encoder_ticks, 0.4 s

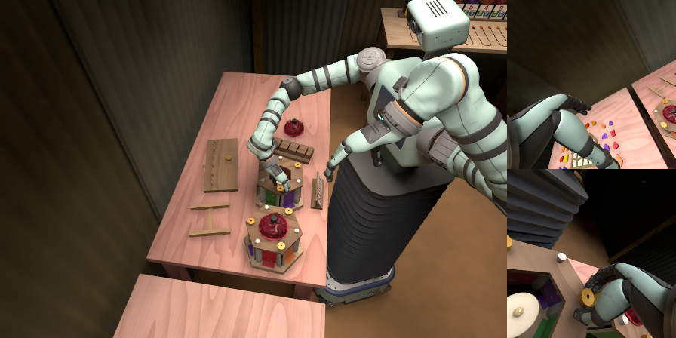R joints 66 31 -69 74 131 -80 -49, 439 -18 1022, 0 0 -100, -46 89 0, 35, tips 13 15 105, 21 63 105, 5 63 105. L joints 119 86 -68 86 141 -123 72, 421 343 1529, 0 0 -100, -100 0 0, 81, tips 13 10 103, 18 -89 104, 3 -90 105. Torso joints 409. Base. Camera 684 683 1987, -13 -64 -76, -97 24 -3
2798,2399,1260,2893,3538,1136,1486,35,13,15,105,21,63,105,5,63,105,3405,3025,1279,3027,3653,651,2866,81,13,10,103,18,-89,104,3,-90,105,409,0,0,2048

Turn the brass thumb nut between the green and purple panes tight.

2884,2206,1243,2588,3753,671,1179,24,12,21,105,20,58,105,5,58,105,3406,3026,1279,3028,3654,651,2867,81,13,10,103,18,-89,104,3,-90,105,409,0,0,2048
